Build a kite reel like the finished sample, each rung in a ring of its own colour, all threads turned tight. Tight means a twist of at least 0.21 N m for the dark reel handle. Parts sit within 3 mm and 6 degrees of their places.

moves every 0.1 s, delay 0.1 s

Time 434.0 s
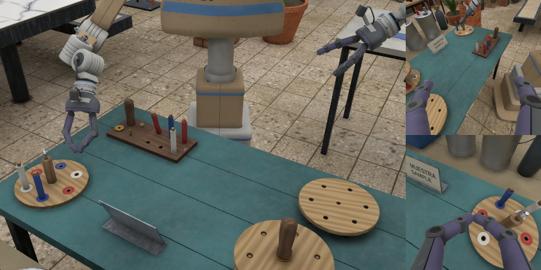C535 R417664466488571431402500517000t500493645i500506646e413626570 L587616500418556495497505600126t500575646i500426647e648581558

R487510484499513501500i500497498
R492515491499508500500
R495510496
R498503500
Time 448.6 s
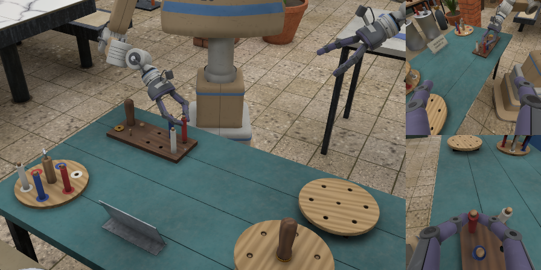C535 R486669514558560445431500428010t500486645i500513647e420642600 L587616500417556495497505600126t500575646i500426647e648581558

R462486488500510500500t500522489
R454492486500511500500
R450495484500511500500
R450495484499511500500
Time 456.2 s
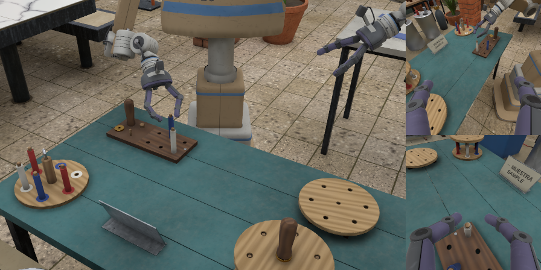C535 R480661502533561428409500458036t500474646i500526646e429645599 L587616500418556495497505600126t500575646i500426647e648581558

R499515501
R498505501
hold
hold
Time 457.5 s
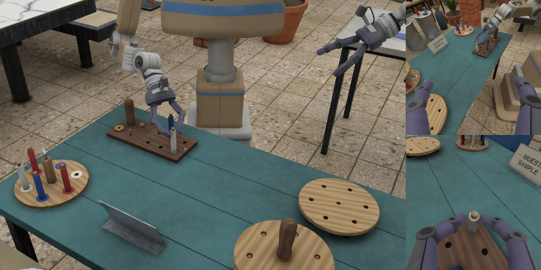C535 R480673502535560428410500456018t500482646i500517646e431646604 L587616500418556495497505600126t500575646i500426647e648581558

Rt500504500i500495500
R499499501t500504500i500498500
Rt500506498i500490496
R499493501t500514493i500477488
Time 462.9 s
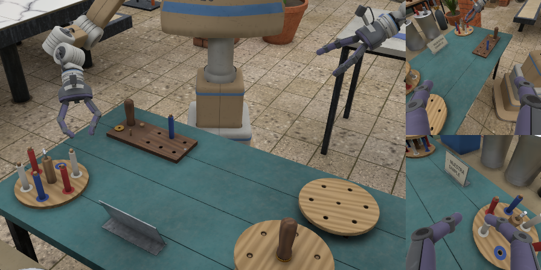C535 R424659484526561425406499466035t500474646i500526646e403629591 L587616500418556495497505600126t500575646i500426647e648581558

R542492531501485500500
R542494531501485500500
R543495531502485500500
R544496531502485500500
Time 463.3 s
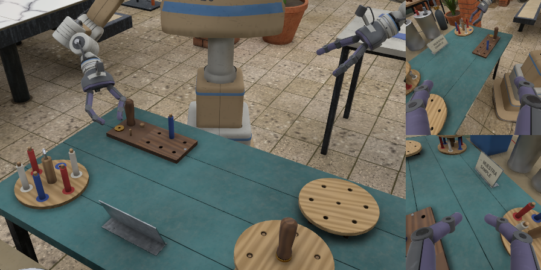C535 R442656497540563433415499447035t500474646i500526646e402630594 L587616500418556495497505600126t500575646i500426647e648581558

R543497530501485500500
R543499530501485500500e497497499
R542500530501485500500e496495496
R542501531501484500500e501499493
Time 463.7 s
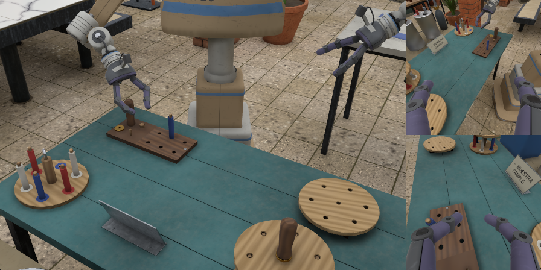C535 R461656510553564444428499431035t500474646i500526646e402629594 L587616500418556495497505600126t500575646i500426647e648581558

R538505528501485500500e501499492
R528513521501488500500e502501496
R517520513501491500500e506505501
R507522506501494499500e508507504
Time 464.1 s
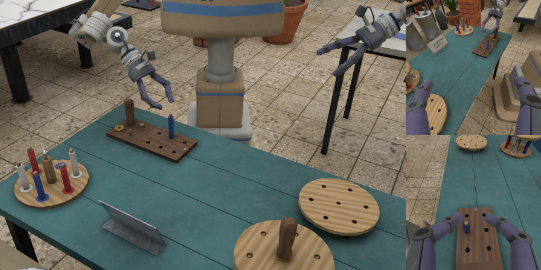C535 R476660520562565456443499418035t500474646i500526646e403630593 L587616500418556495497505600126t500575646i500426647e648581558

R501518502500496499500
R499509501500498500500
R499501501
hold
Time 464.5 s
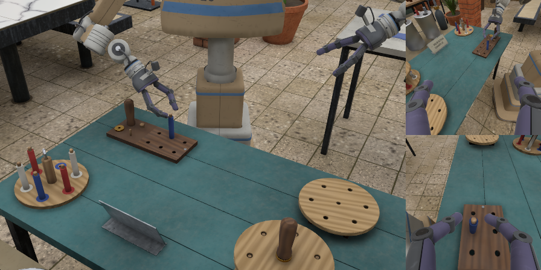C535 R477666521564565460447500415035t500474646i500526646e405631594 L587616500418556495497505600126t500575646i500426647e648581558

hold
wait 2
R499499501
R498499501
hold
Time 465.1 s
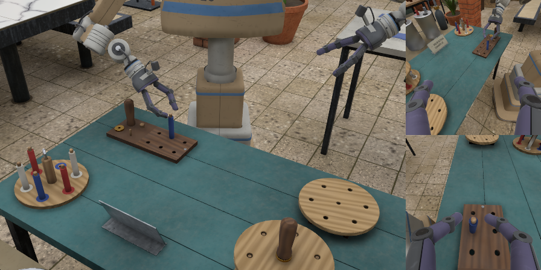C535 R476666521564566460447500415035t500474646i500526646e404631594 L587616500418556495497505600126t500575646i500426647e648581558

hold
hold
R500505501t500505500i500496500
R500511501
R501513501t500506500i500496500
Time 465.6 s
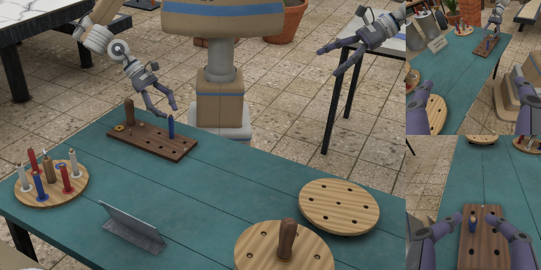C535 R476668521564566460447500415031t500477646i500524646e405632595 L587616500418556495497505600126t500575646i500426647e648581558

R501511501500501500500t500505500i500496500
R500508501t500505500i500496500
R499506501t500505500i500496500
Rt500505500i500496500
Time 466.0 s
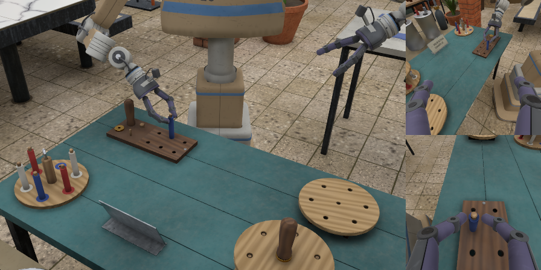C535 R477673521564566460446501416020t500483646i500519646e407634597 L587616500418556495497505600126t500575646i500426647e648581558

Rt500505500i500496500
Rt500506500i500496500
R500497501t500505498i500493498
R500491501t500513493i500480491
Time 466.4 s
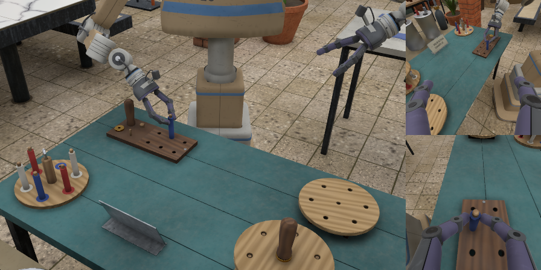C535 R477673521564566460446501416014t500488647i500518647e407634597 L587616500418556495497505600126t500575646i500426647e648581558

R497484500t500520488i500468483
R488480496500505500500t500521488i500467482
R477480491500510500500t500521489i500467482
R465485486499513500500
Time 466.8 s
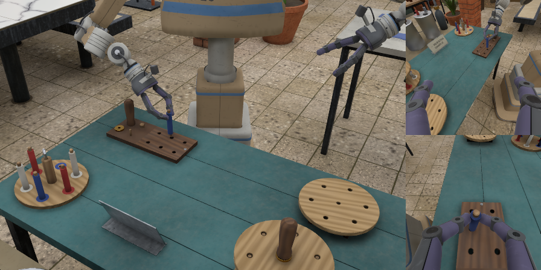C535 R473667519561566456442500419010t500489645i500516646e403631596 L587616500418556495497505600126t500575646i500426647e648581558

R457491482500515500500
R453494480500517500500
R453495480500517500500
R452496481500516500500
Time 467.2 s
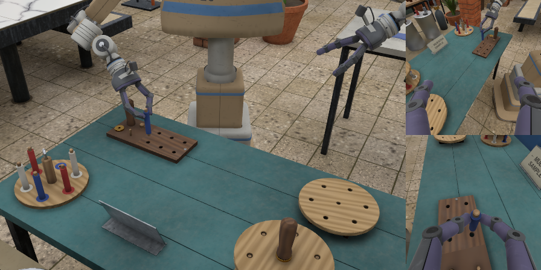C535 R454663511550566444425501434010t500489645i500516646e398626600 L587616500418556495497505600126t500575646i500426647e648581558

R453497480499516500500
R454498480499517501500
R453498480500517501500
R453499480500517500500
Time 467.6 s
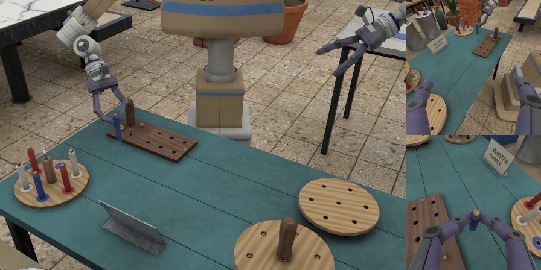C535 R433663501535566433411500454010t500490645i500516646e396624601 L587616500418556495497505600126t500575646i500426647e648581558

R454501480500516500500
R454502480500516501500
R455502481500516501500
R460503483499516501500
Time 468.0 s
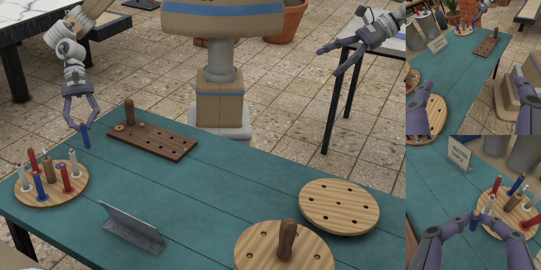C535 R412664492518566427403501477010t500490645i500516646e396623598 L587616500418556495497505600126t500575646i500426647e648581558

R466505485499516501500
R476511490500512500500
R487515495500506500500
R494511498
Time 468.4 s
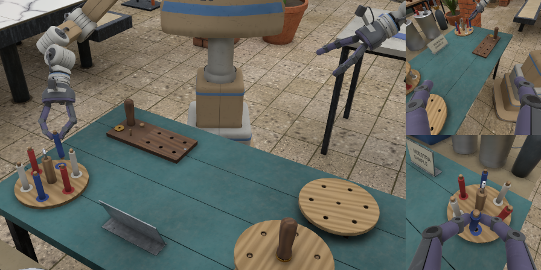C535 R398668486504566425400501496010t500490645i500516646e398626595 L587616500418556495497505600126t500575646i500426647e648581558

hold
hold
hold
hold
hold
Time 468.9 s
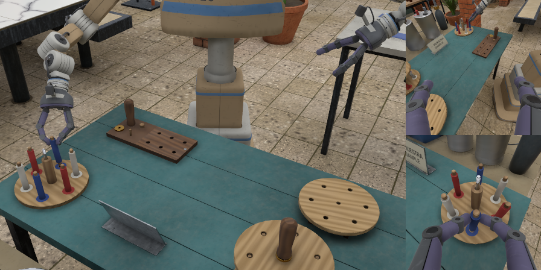C535 R398670486503566425400500497010t500489645i500516646e398626595 L587616500418556495497505600126t500575646i500426647e648581558

R501499502
hold
R501498501
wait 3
R502500501499500503500
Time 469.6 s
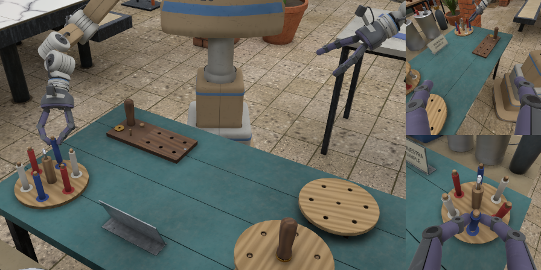C535 R398670486503566425400500497010t500489645i500516646e399626595 L587616500418556495497505600126t500575646i500426647e648581558

R503502501498500505500i500466481
R503503502
R501504502
R500504501500501501500
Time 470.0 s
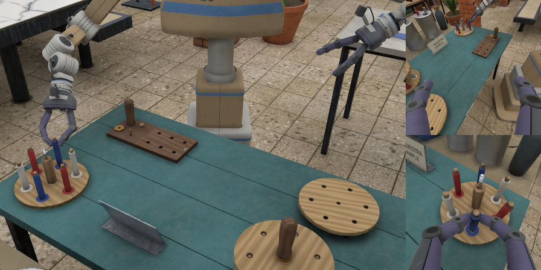C535 R399671486500565424400496497010t500489645i500516646e400628596 L587616500418556495497505600126t500575646i500426647e648581558

R500505501
R501504501500500500500
R500504501
R500502501
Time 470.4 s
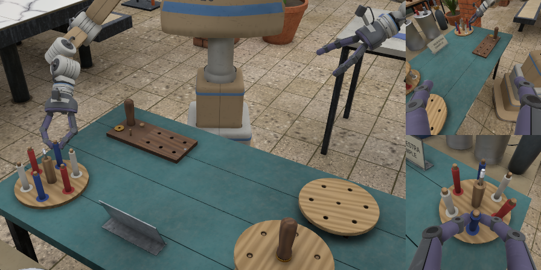C535 R399674486499565424400495497010t500489645i500516646e401628596 L587616500418556495497505600126t500575646i500426647e648581558

hold
hold
hold
Rt500511495i500480491 L496502501500499500500t500499500i500501500
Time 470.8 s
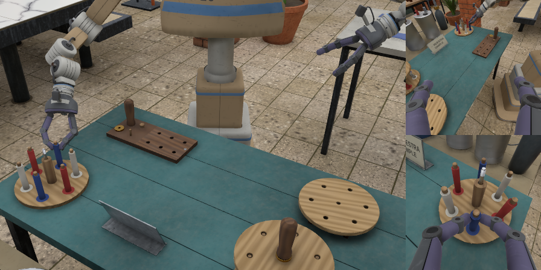C535 R399674486499565424400495497010t500489645i500516646e401629596 L587616500418556495497505600126t500575646i500426647e648581558

Rt500501500i500498500 L492505500500498500500
Rt500498500i500502500 L490507500500497499500
Rt500497500i500504500 L488508499500497499500
Rt500488500i500509500 L487510499501496500500
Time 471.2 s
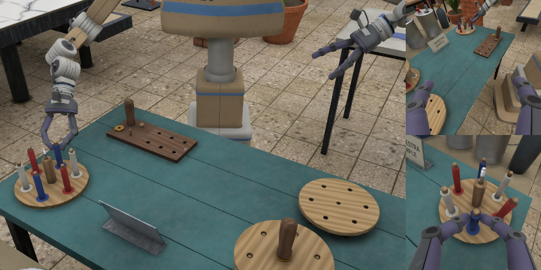C535 R399675486499565424400495497015t500487646i500518646e401629596 L583619499418557492493505600126t500574646i500427647e648585559

Rt500477500i500519500 L486511499501496500500
Rt500481500i500514500 L485512499500496499500
R500497501i500508500 L483514499500495499500e499510502
R500489501 L483514499501495499500e498509502
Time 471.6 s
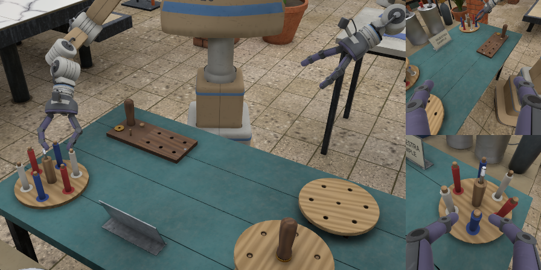C535 R399675486499565424400495497052t500466646i500534646e401629596 L576625498420558487487504599126t500574646i500427647e648589560

R500481501 L483514499501495499500
R500476501 L483514498500495500500
R500473501 L484514498500495500500
R500472501 L485514499500495499500
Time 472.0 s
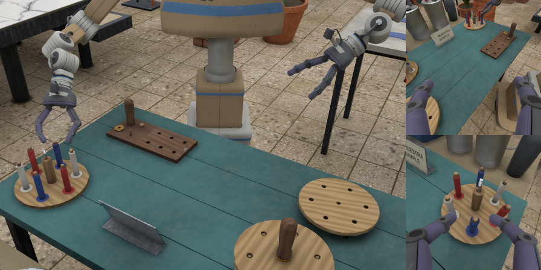C535 R399666486499565424400495497052t500465646i500534647e398626596 L569632497421559482480503598126t500574646i500427647e646594559

R503473501500499500500 L484515499500495499500
R520483503500494500500 L484515498501496499500
R539493504500488499500e501499495 L484515499501496499500
R550498504500485499500e504502493 L484515499500495499500
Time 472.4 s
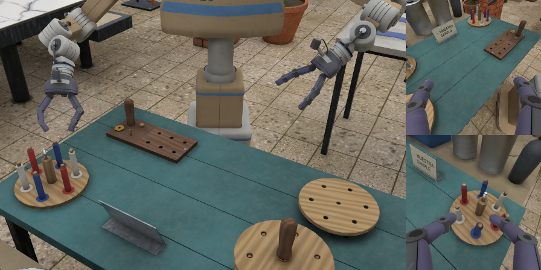C535 R408659487506565424401496488052t500465646i500534647e397624594 L561639496424561478473502596126t500574646i500427647e643599558

R552498505500484499500 L485514499500495499500
R554499505500484499500 L485515498501495500500
R552500505501484499500 L485515498500496500500
R553501505501484499500 L484516499500496499500
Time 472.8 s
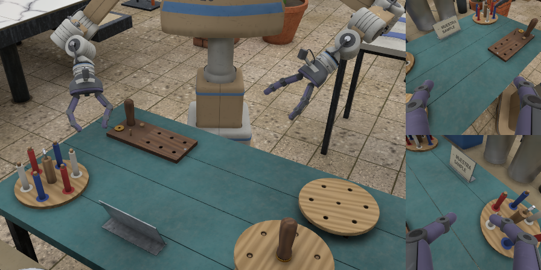C535 R431659488524565428406496466052t500465646i500534647e400627590 L555646494426561473467501594126t500574646i500427647e640604557

R553500505500484499500 L484515499500495499500
R551501504500484499500 L485515499501495499500
R553502505500484499500 L485515498501496499500
R552502505501484499500 L485515498500496499500
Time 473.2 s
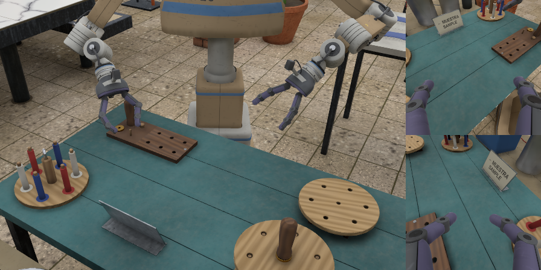C535 R454660490541565436417497445052t500465646i500534647e407630583 L548654493429563469461500592126t500574646i500427647e635609555

R551502504501484499500 L486515499500496499500
R553503504500484498500 L486514499500496499500
R552504505500484499500 L487512499500496500500
R549504504500485499500 L490510500500497500500
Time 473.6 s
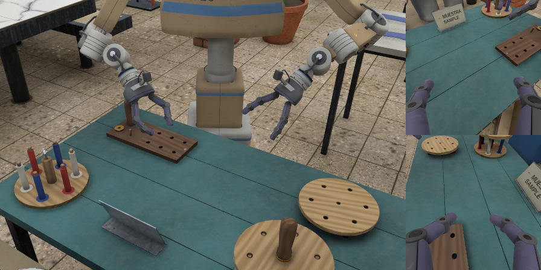C535 R477662491555565448432499427052t500465646i500534647e415631575 L542660492431564466456500590126t500574646i500427647e630614554

R548504504500486499500 L491509500500497499500
R539503504500488499500 L493507500
R529502503500491500500 L495505500500498500500
R516500502
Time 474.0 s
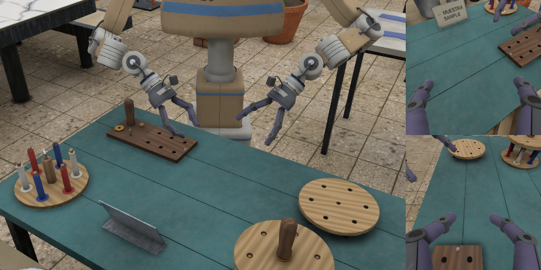C535 R495664492564564459446499416052t500465646i500534647e424631567 L538664491433564464453500588126t500574646i500427647e627616554

R505499502500499500500
L499498501500500500500
hold
hold
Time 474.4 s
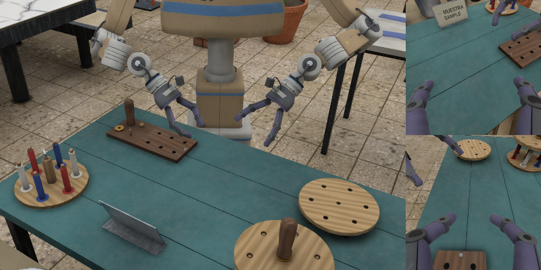C535 R496664493565564459447499415052t500465646i500534647e425632567 L538664491433564464453500588126t500574646i500427647e626617554

hold
R499499501 L500497502
hold
hold
R499498501 L500498501
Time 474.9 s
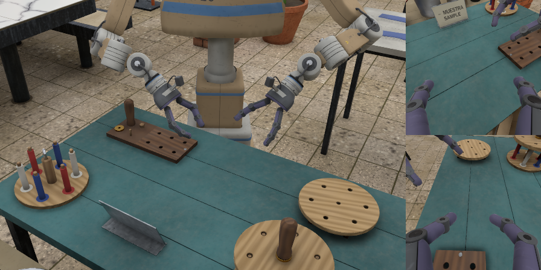C535 R496664492565564459447499415052t500465646i500534647e425632567 L538664491433564464452500588126t500574646i500427647e626616554

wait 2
B500502499
B501507497
L501499501 B503515494
B505524490
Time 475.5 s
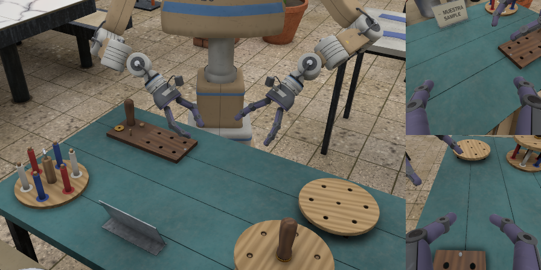C535 R496664492565564459447500415052t500465646i500534647e428631567 L539664491433564464453500588126t500574646i500427647e629616552

B507531487
B509539484
B510546482
B511551480
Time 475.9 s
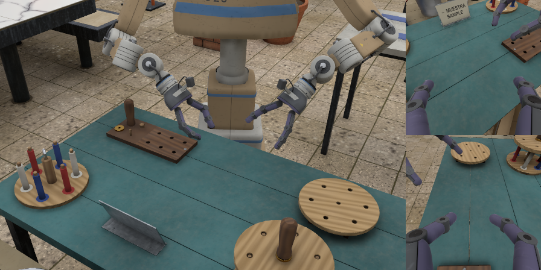C535 R507664489563564456443500418052t500465646i500534647e442631567 L549664486431564467457500590126t500574646i500427647e643616543

B513556477
B514560476
B515566474
B515566473
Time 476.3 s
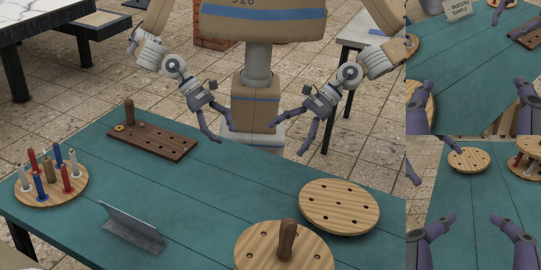C535 R523664484560564452437500422052t500465646i500534647e465631566 L565664478429564472463500593126t500574646i500427647e663616527

B515568472
B516570471
R501499501 B516569472
B515567473
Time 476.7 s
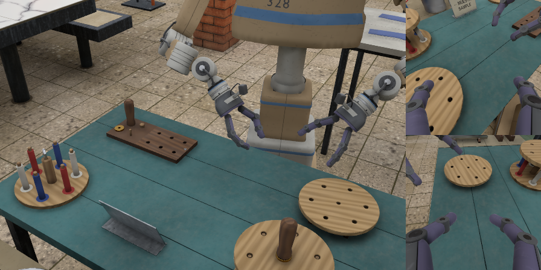C535 R542664476555564447431499428052t500465646i500534647e491631563 L583664467427564478471500596126t500574646i500427647e685616507

B514566474
B514561475
B513557477
B511551480
